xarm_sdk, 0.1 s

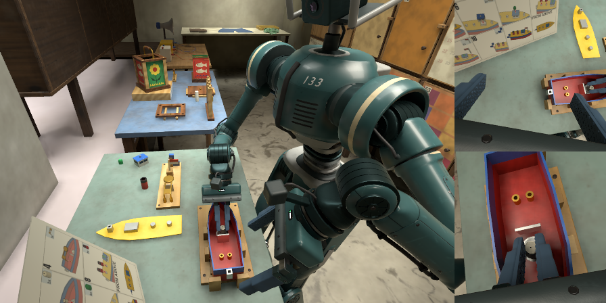R 352 62 863, 17 53 -83, 95 -30 1, 14. L 400 295 1071, 51 -35 -78, -57 -82 0, 110. Base. Camera 556 514 1441, -36 -76 -54, -91 41 2
right.set_servo_cartesian([351.6, 61.9, 863.2, 179.5, -33.9, 72.9])
right.set_gripper_position(109)
left.set_servo_cartesian([400.5, 295.0, 1070.7, -179.9, -38.4, -34.7])
left.set_gripper_position(850)
base.move(0.0, 0.0, 0.0)

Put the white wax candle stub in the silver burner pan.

right.set_servo_cartesian([351.6, 61.9, 859.2, 179.4, -34.0, 72.9])
right.set_gripper_position(0)
base.move(-0.2, -0.1, 0.0)
